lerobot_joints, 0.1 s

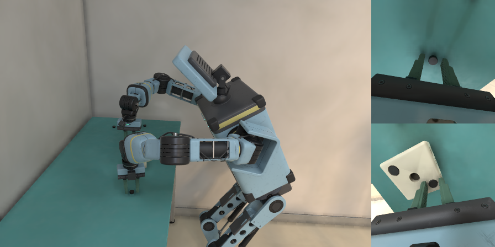R joints 136 29 -104 94 -76 84 -19, 531 -134 113, 1 -1 -100, 99 -15 1, 25. L joints 135 27 -119 97 -77 68 -20, 518 138 17, -1 1 -100, -99 -11 1, 36. Torso joints 383. Base. Camera 477 1219 786, -15 -91 -39, -99 14 5
{"right_j1.pos": 135.9, "right_j2.pos": 29.2, "right_j3.pos": -104.0, "right_j4.pos": 94.3, "right_j5.pos": -76.1, "right_j6.pos": 84.2, "right_j7.pos": -18.6, "right_grip.pos": 23, "left_j1.pos": 134.9, "left_j2.pos": 27.3, "left_j3.pos": -118.8, "left_j4.pos": 97.4, "left_j5.pos": -77.1, "left_j6.pos": 68.2, "left_j7.pos": -20.2, "left_grip.pos": 33, "t1.pos": 383.1, "forward.pos": 0.0, "left.pos": 0.0, "turn_left.pos": 0.0}

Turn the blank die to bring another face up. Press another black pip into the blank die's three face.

{"right_j1.pos": 136.2, "right_j2.pos": 29.2, "right_j3.pos": -103.8, "right_j4.pos": 94.2, "right_j5.pos": -75.9, "right_j6.pos": 84.5, "right_j7.pos": -18.6, "right_grip.pos": 30, "left_j1.pos": 135.0, "left_j2.pos": 27.4, "left_j3.pos": -118.8, "left_j4.pos": 97.4, "left_j5.pos": -77.0, "left_j6.pos": 68.3, "left_j7.pos": -20.2, "left_grip.pos": 33, "t1.pos": 383.1, "forward.pos": 0.0, "left.pos": 0.0, "turn_left.pos": 0.0}
